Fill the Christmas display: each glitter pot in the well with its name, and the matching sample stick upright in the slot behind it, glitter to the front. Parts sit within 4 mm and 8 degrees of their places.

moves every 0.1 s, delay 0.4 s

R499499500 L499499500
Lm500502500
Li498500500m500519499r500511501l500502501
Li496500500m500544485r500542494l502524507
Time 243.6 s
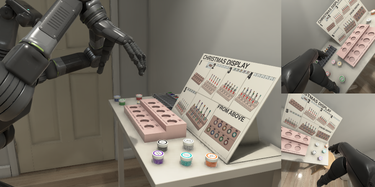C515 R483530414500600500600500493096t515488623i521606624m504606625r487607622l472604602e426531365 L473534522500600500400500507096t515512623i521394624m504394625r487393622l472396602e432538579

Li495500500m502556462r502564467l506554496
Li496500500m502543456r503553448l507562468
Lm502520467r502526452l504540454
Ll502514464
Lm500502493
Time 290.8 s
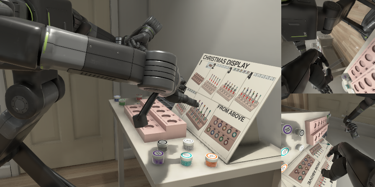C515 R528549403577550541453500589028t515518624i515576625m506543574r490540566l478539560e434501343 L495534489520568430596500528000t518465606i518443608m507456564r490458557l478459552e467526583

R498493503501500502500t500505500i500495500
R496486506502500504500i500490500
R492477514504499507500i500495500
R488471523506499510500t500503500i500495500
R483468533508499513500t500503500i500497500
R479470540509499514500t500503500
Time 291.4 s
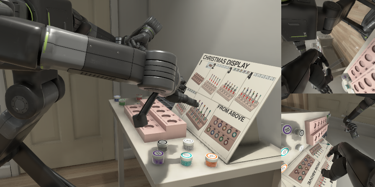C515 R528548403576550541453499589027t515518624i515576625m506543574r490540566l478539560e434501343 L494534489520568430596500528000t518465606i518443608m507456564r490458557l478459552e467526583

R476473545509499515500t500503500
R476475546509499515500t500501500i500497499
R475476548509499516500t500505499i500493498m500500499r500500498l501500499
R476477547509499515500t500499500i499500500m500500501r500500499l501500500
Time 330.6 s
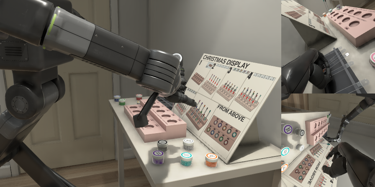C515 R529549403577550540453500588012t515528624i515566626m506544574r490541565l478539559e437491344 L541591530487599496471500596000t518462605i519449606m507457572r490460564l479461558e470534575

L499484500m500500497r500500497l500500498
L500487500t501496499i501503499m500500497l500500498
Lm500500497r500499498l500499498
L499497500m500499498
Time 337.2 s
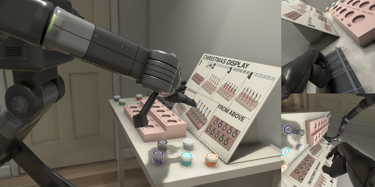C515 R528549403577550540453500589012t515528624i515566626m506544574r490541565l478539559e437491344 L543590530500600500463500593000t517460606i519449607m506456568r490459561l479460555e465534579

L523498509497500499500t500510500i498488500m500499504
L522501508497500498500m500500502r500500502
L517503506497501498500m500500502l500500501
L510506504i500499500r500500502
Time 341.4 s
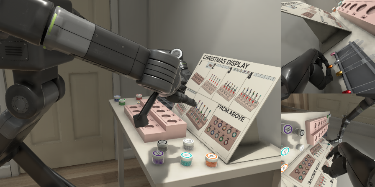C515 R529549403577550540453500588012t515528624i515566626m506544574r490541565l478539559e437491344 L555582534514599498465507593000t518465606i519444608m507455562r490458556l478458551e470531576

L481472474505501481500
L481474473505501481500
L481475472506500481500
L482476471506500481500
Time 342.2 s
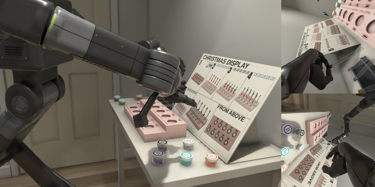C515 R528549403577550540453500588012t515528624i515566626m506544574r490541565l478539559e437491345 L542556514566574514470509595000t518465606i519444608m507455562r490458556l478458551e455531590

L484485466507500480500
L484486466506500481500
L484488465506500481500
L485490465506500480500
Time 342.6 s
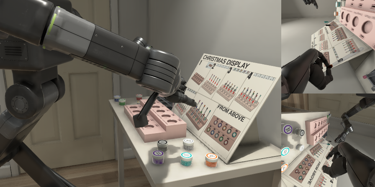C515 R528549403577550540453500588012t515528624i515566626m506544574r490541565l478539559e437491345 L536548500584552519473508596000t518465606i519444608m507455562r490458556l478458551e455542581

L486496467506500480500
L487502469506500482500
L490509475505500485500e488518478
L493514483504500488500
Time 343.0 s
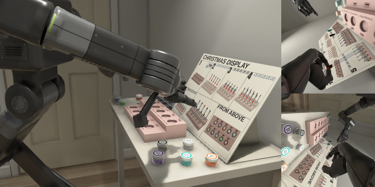C515 R528549403577550540453500589012t515528624i515566626m506544574r490541565l478539559e437491345 L530542486594525523475507597000t518465606i519444608m507455562r490458556l478458551e453554567

L496515492502500493500
L498512497501501497500
L500506500
L500502501
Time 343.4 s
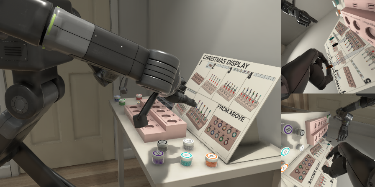C515 R528549403577550540453500589012t515528624i515566626m506544574r490541565l478539559e437491345 L526544476597505524476505597000t518465606i519444608m507455562r490458556l478458551e450561559

hold
hold
hold
hold
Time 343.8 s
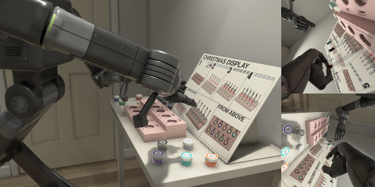C515 R528549403577550540453500588012t515528624i515566626m506544574r490541565l478539559e437491344 L526548474597500523477505597000t518465606i519444608m507455562r490458556l478458551e446563557

hold
L500499503
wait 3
L500500502
L502501501
L502503501
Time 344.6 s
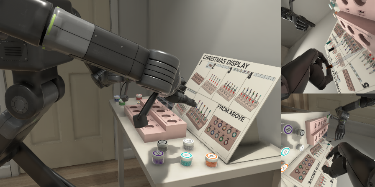C515 R528549403577550540453500588012t515528624i515566626m506544574r490541565l478539559e437491344 L526548474597500523477505597000t518465606i519444608m507455562r490458556l478458551e446563558

L501504501
L499505501
L499505501
L499505502
L499505502500500499500
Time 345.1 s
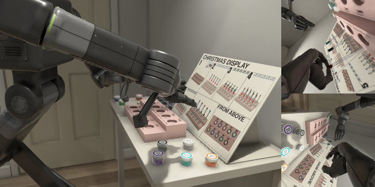C515 R528549403577550540453500589012t515528624i515566626m506544574r490541565l478539559e437491344 L527549474597500523477505597000t518465606i519444608m507455562r490458556l478458551e446563558

L498505502
L498504502
L498504502499500499500
L499505502
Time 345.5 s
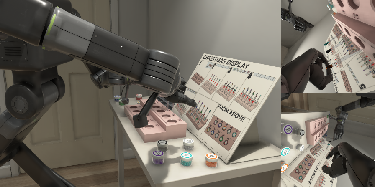C515 R528549403577550540453500589012t515528624i515566626m506544574r490541565l478539559e437491344 L526551474597500523477505597000t518465606i519444608m507455562r490458556l478458551e445564558

L499505501
L499504501
L499504501
L499504501
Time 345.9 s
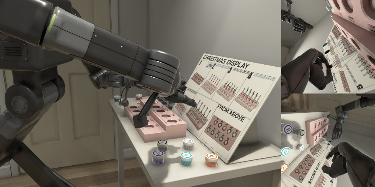C515 R528549403577550540453500588012t515528624i515566626m506544574r490541565l478539559e437491344 L526554475597499523477506597000t518465606i519444608m507455562r490458556l478458551e442564558

L499503501
L500499501
Lt501497499i501505497r500499500
Li501504498m500501502r500500501l500500501
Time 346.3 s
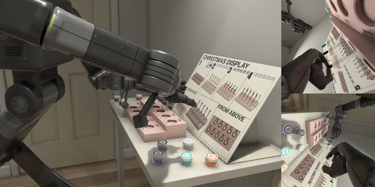C515 R528549403577550540453500588012t515528624i515566626m506544574r490541565l478539559e437491344 L526556475597498523477506597000t518465606i519444608m507455562r490458556l478458551e441565558

hold
Lm500501504r500501502l501501502
hold
Lt501498500i501503498m500500501l500501501
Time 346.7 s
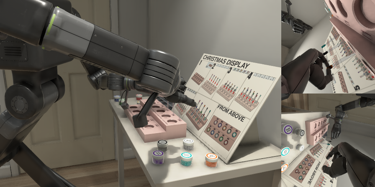C515 R528549403577550540453500589012t515528624i515566626m506544574r490541565l478539559e437491344 L526556475597499523477506597000t517464606i519445608m507455562r490458556l478458551e441565558

L499499502t500499500i500501500m500500499r500500499l500499499
Lt500501500i500499500m500500498
Lt500501500l500499499
Lt500503500i500498500
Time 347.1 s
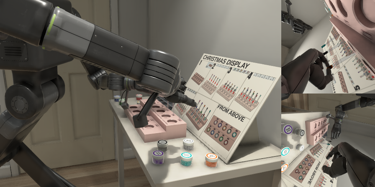C515 R528549403577550540453500588012t515528624i515566626m506544574r490541565l478539559e437491344 L526556475597499523477506597000t518464606i519445608m507456566r490458558l479459553e441565558

Lt500503501i500497500
Lt500507500i499491499m500500502r500500502l500501501
Lt500506501m500500505
Lt500503500m500500506r500501506l501503503
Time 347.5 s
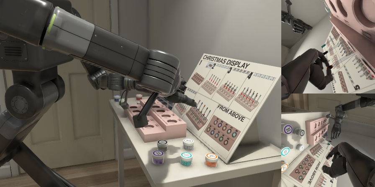C515 R528549403577550540453500588012t515528624i515566626m506544574r490541565l478539559e437491344 L526556475597498523477506597000t518465606i519444608m507456565r490458557l478458552e441565558

Li499498500m500500506l500501503
L499499501m500500505r500500504l501502503
L496498500r500500502l501501503
L491497499t500496499i500503500m500500502r500500503l501500504
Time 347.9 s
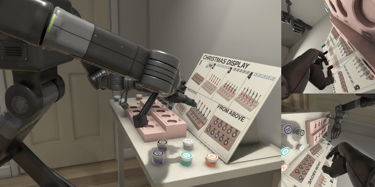C515 R528549403577550540453500589012t515528624i515566626m506544574r490541565l478539559e437491344 L526556475597498523477506597011t518472607i518436607m507456568r490459559l478459553e441565558

L485495500500500501500t500495499i501505500
L481494503499500503500
L484494512498499507500t500497500i501504500
L489495521497499511500
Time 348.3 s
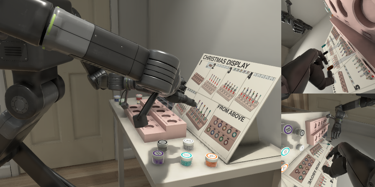C515 R528549403577550540453500589012t515528624i515566626m506544574r490541565l478539559e437491344 L525556475597499523477506597011t518472607i517435607m507456573r490459564l479462557e441565558

L496499531496500515500
L500504537496500518500t500502500
L503507540496500518500t500501499i500502499m500500498r500500498l500500499
L505509540496500518500t499500500i500501500m500500501r500501500l500500501
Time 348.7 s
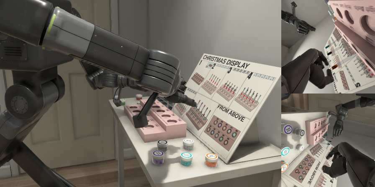C515 R528549403577550540453500589012t515528624i515566626m506544574r490541565l478539559e437491344 L518554477597506524476506597003t518466606i519440607m507456574r490459566l479461559e438564562

L506510540496500519500t500500499m500500501l500501500
L506509539495500519500t500499500i500501500m500500499r500500499l500500499
L506510540495500519500i499500500m499500500r500499500l501500500
L507510540496500519500t500498500i500502500m500500498r500499498l500499499
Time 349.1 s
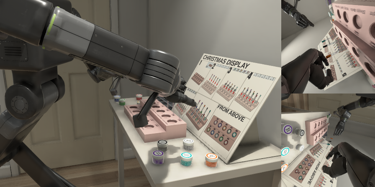C515 R528549403577550540453500588012t515528624i515566626m506544574r490541565l478539559e437491345 L518556490593527522475505597003t518467606i519441607m507456574r490459566l479461559e439557574

L507510541496500519500t500499501i500499501m500500501r500500501l500500501
L506510540495500519500m500500501
L507510540495499520500
L507510540496499520500t500498500i500504500
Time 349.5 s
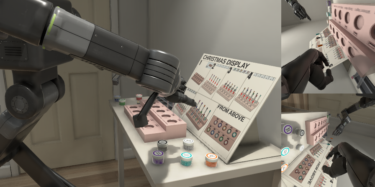C515 R528549403577550540453500588012t515528624i515566626m506544574r490541565l478539559e437491344 L520562508581555519474505596002t518466606i518442607m506457573r490460565l479461559e440536593

L507509540496500519500t500496500i500505500
L507509540495500519500t500496500i501505500
L507510541495499519500t500497500i501505500
L507510540495500519500t500498500
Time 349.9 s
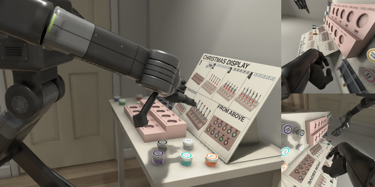C515 R528549403577550540453500589012t515528624i515566626m506544574r490541565l478539559e437491344 L522568525563576515472503596001t518465607i519441608m506457574r490460566l479461560e440518603

L507511539495500519500t500497500
L507512538495500519500t500496500i500501499
L506515535496500519500t500499499i500503498
L506517532496500518500t500498498m500500497r500500498l500499498
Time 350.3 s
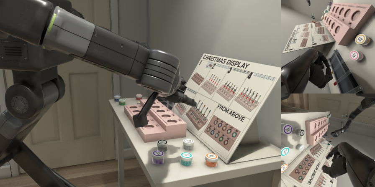C515 R528549403577550540453500589012t515528624i515566626m506544574r490541565l478539559e437491344 L525573542540591511471502596000t518461607i519447609m506457574r490460566l479461560e440509605

L505520525496500515500r500500497l501500497
L503520517498500511500m500500497l501500497
L501516509499500507500m500500497r500500497l500500498
L500510503l500499498
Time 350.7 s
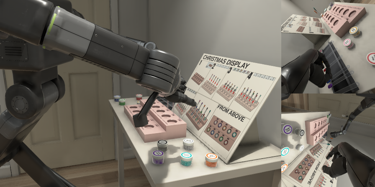C515 R528549403577550540453500589012t515528624i515566626m506544574r490541565l478539559e437491344 L527579557515599504471500596000t517460607i519448608m506457574r490460566l479461560e445515602

L499505500r499499498
L499501500m500500499
hold
hold
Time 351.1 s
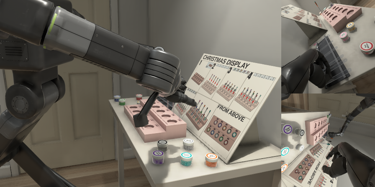C515 R529549403577550540453500589012t515528624i515566626m506544574r490541565l478539559e437491344 L527586563500600500471500596000t517460606i519449608m506457570r490460562l479461556e450520598

Lt500499499
hold
hold
L499499498
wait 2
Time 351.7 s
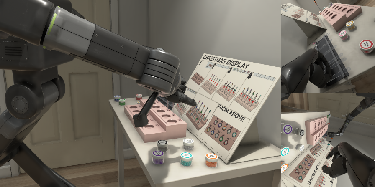C515 R529549403577550540453500589012t515528624i515566626m506544574r490541565l478539559e437491344 L527587563500600500471500596000t517461606i519449608m506457569r490459561l479460555e450520598

hold
L499504499
L499508499500501501500
L499508499
L500505500
L502502501
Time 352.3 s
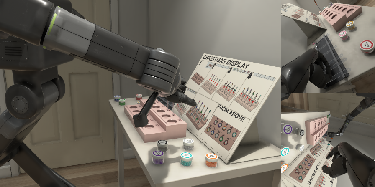C515 R529549403577550540453500588012t515528624i515566626m506544574r490541565l478539559e437491344 L527587563500600500471500596000t517461606i519449608m506457569r490459561l479460555e450520598

L505501502
L510501503
L513501504
L512501504t500497499
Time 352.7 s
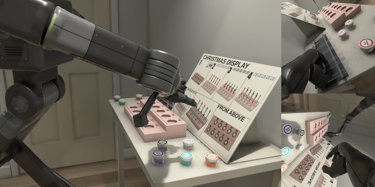C515 R528549403577550540453500588012t515528624i515566626m506544574r490541565l478539559e437491344 L528590563500600500472500596000t517461606i519450607m506457569r490459561l479460555e451522596

L510500503
L506496502
L504492502
L508490504499500499500t501501500i500498500m500500501r500500501l500500501
